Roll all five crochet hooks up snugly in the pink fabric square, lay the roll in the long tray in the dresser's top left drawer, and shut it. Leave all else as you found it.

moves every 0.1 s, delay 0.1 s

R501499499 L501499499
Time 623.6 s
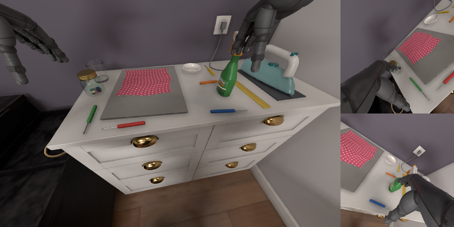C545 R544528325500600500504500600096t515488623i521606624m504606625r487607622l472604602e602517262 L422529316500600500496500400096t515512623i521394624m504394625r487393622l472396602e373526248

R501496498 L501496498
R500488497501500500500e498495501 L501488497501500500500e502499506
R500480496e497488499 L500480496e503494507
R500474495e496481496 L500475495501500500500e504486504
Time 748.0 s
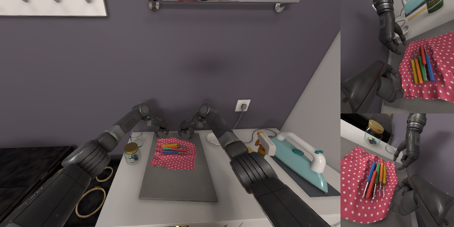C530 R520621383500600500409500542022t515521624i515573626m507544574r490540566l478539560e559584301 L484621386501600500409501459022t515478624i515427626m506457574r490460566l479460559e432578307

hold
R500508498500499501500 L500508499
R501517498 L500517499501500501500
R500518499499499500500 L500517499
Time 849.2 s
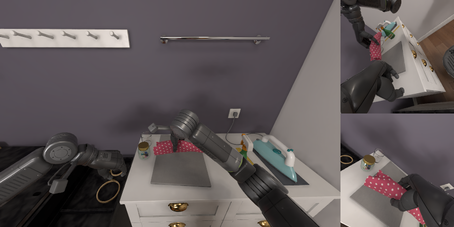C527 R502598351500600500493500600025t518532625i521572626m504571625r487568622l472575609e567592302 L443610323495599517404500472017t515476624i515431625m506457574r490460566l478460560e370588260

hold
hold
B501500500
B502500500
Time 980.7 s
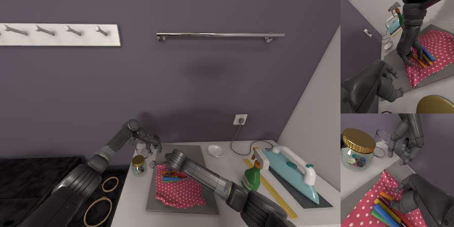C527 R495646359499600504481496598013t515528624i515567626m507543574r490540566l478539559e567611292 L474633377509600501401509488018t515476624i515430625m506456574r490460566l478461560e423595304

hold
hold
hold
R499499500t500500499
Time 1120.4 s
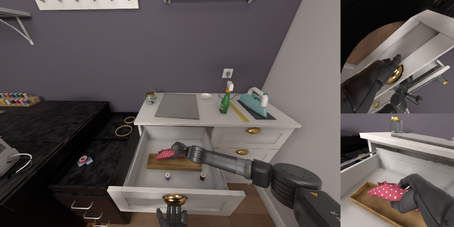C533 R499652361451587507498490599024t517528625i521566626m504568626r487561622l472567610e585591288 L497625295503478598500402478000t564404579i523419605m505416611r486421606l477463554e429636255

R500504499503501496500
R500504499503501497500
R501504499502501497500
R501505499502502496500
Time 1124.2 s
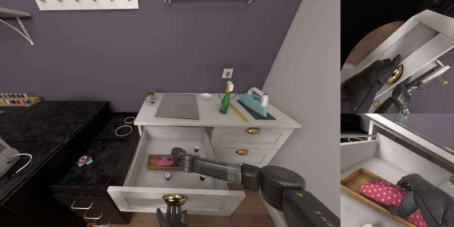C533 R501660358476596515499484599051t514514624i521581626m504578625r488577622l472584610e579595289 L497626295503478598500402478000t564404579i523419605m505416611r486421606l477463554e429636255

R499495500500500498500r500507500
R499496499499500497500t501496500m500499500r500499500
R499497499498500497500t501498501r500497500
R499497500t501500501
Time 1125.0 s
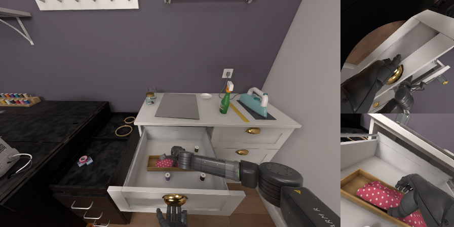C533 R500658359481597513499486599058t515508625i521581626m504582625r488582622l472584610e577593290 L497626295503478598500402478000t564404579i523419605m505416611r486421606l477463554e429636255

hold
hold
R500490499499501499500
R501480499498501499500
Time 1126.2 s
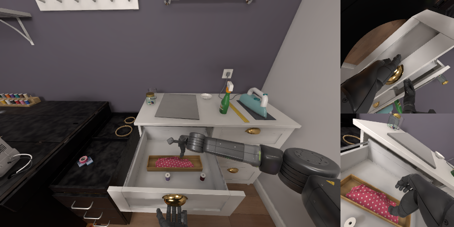C533 R513634357485599505500495600055t516511625i521581626m504582625r488582622l472584610e589576291 L497626295503478597500402478000t564404579i523419605m505416611r486421606l477463554e429636255

R539473494497500499500
R539476494
R532480495498500500500
R524486496
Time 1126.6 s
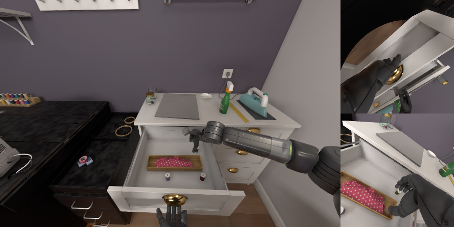C533 R529622355486599502500498600055t516511625i521581626m504582625r488582622l472584610e602569284 L497626295503478597500402478000t564404579i523419605m505416611r486421606l477463554e429636255

R512492498
hold
hold
hold
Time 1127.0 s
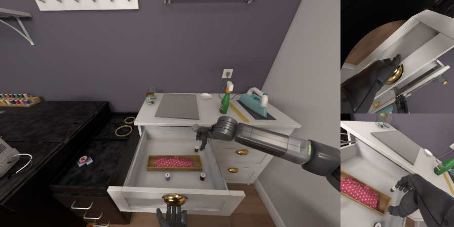C533 R536618354486599500500500600055t516511625i521581626m504582625r487582622l472584610e606567281 L497626295503478597500402478000t564404579i523419605m505416611r486421606l477463554e429636255

hold
R502487496 L500499504e499501497
R505475493 L500499513498501500500e498500499
R508468491 L500499525
R510471490e510484491 L501498538
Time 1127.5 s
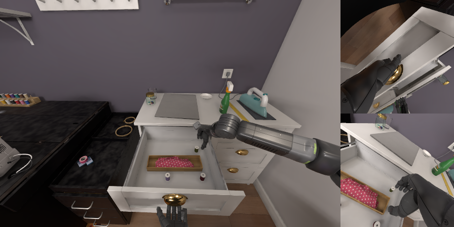C533 R537613353486599501500499600055t516511625i521581626m504582625r487582622l472584610e608565280 L498626297504480598500402480000t564404579i523419605m505417610r486421605l477463554e428636254

R513475489 L501498547m500498502
R515480488 L501498549
R517482485 L501498549
R518483484 L501498548
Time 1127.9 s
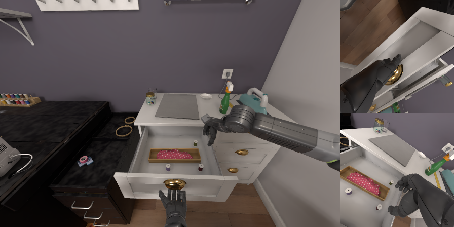C533 R543603348486599501500499600055t516511625i521581626m504582625r487582622l472584610e613559275 L498626314504481598500402481000t564404579i523419605m505418609r487421606l477463554e427633261

R519484483 L501498548
R518485483 L501499547
R516486485 L501498548
R514488487 L501498548
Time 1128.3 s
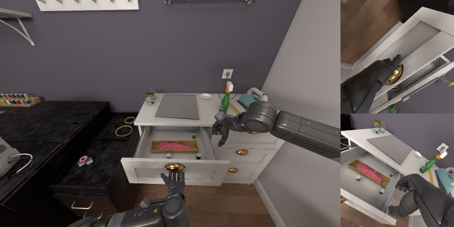C533 R551596341486599501500499600055t516511625i521581626m504582625r487582622l472584610e619557267 L499626333504480598500402480000t564404579i523419605m505418609r487421606l477463554e428628269

R508493492 L501498548
L501498547
L501498547
L501499548
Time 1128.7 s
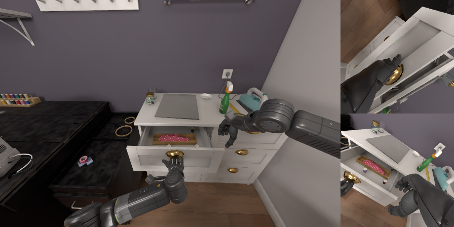C533 R555593337486599501500499600055t516511625i521581626m504582625r487582622l472584610e622557262 L500626352504480598500402480000t564404579i523419605m505418609r487421606l477463554e430623276

L501498547
L501498547
L501498547
L501498546
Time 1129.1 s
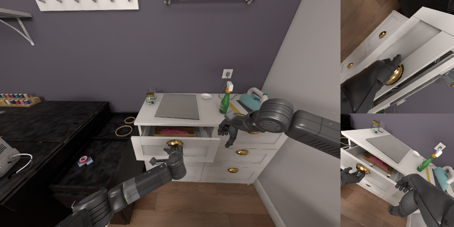C533 R555593338486599500500500600055t516511625i521581626m504582625r487582622l472584610e622557262 L500627371504480598500402480000t564404579i523419605m505419609r487421606l477463554e435617283

L501498546
L501498544
L500498537
L500498527
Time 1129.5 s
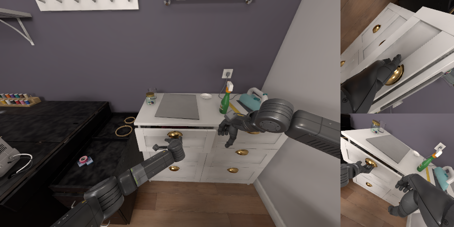C533 R555593337486599500500500600055t516511625i521581626m504582625r487582622l472584610e622557262 L501627390504480598500402480000t564404579i523419605m505418609r487421606l477463554e443610290

L500499517
L499498510
L499498507
L500498506e505491505
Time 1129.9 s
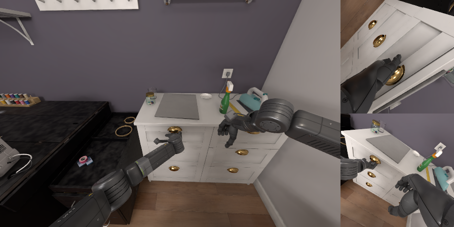C533 R555593337486599500500500600055t516511625i521581626m504582625r487582622l472584610e622557262 L501627399504480598500402480000t564404579i523419605m505416611r486421606l477463554e449605292

L500499506e505489506
L499498507e506490505
L499497507e505493503
hold
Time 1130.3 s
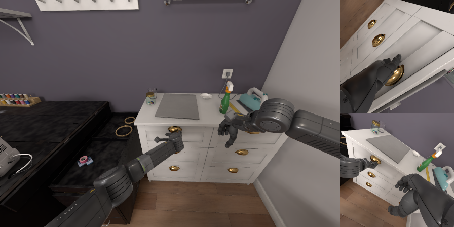C533 R555593337486599501500499600055t516511625i521581626m504582625r487582622l472584610e622557262 L502627401504481598500402481000t564404579i523419605m505418608r487421606l477463554e450602295

hold
hold
hold
R499499500
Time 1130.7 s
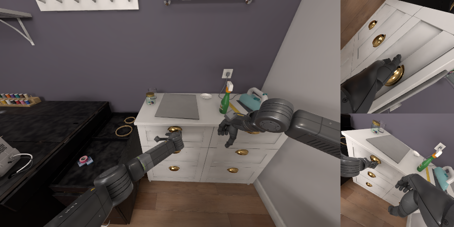C533 R555593338486599500500500600055t516511625i521581626m504582625r487582622l472584610e622557263 L502627401505482598500402482000t564404579i523419605m505419608r487421606l477463554e450601295

R499499501
hold
R499500501
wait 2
R499499500
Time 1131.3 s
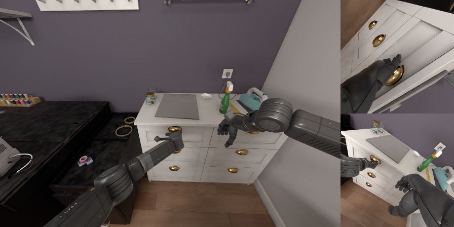C533 R555593338486599500500500600055t516511625i521581626m504582625r487582622l472584610e622557263 L502627401505482598500402482000t564404579i523419605m505419608r487421606l477463554e450601295

L498498503504499499500
L497502500505499499500
L495506494505499500500
L494509486504499500500
L491508475
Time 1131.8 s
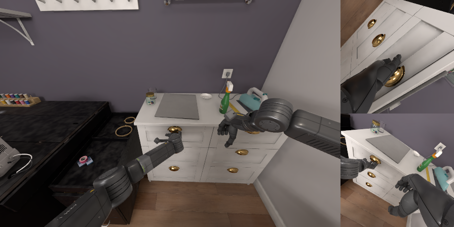C533 R555593338486599500500500600055t516511625i521581626m504582625r487582622l472584610e622557263 L501629400504479598500402479000t564404579i523419605m505417610r487421606l477463554e449603294

L489502462
L486500455
L486499453
L487500458
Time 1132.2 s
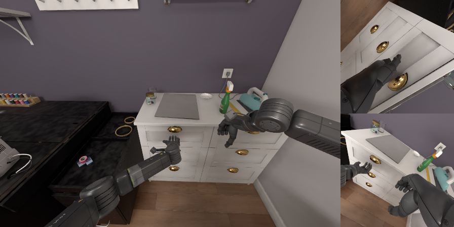C533 R555593337486599500500500600055t516511625i521581626m504582625r487582622l472584610e622557262 L497631385504478597500403478000t564404579i523419605m505416611r487421606l477463554e437611288

L490500466
L493500478
L497499490
hold
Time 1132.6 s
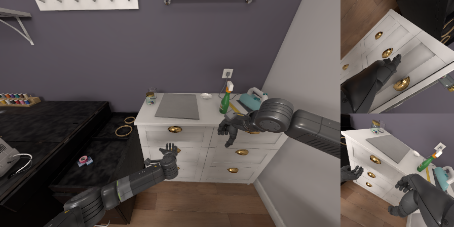C533 R555593338486599500500500600055t516511625i521581626m504582625r487582622l472584610e622557262 L493631372504477597500403477000t564404579i523419605m505416611r487421606l477463554e427616283

hold
hold
hold
hold
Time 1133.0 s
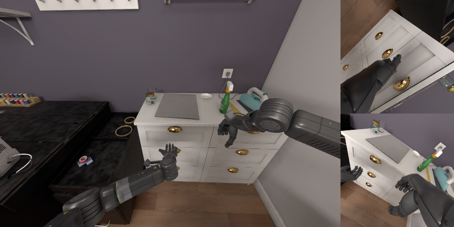C533 R555593338486599500500500600055t516511625i521581626m504582625r487582622l472584610e622557262 L493631371503477597500403477000t564404579i523419605m505416611r487421606l477463554e427617282

hold
hold
hold
hold
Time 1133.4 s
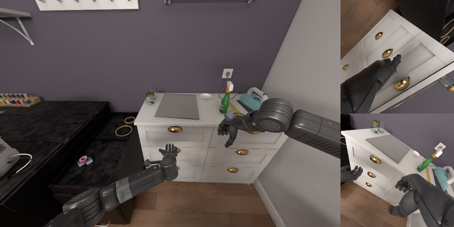C533 R555593338486599500500500600055t516511625i521581626m504582625r487582622l472584610e622557262 L493631371503477597500403477000t564404579i523419605m505416611r487421606l477463554e427617282

hold
hold
hold
hold
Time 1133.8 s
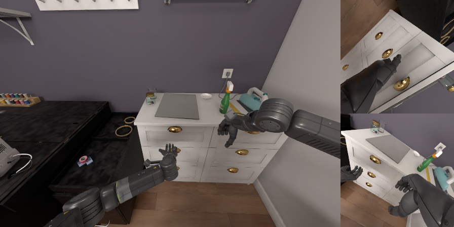C533 R555593338486599500500500600055t516511625i521581626m504582625r487582622l472584610e622557262 L493631371503477597500403477000t564404579i523419605m505416611r487421606l477463554e427617282

done
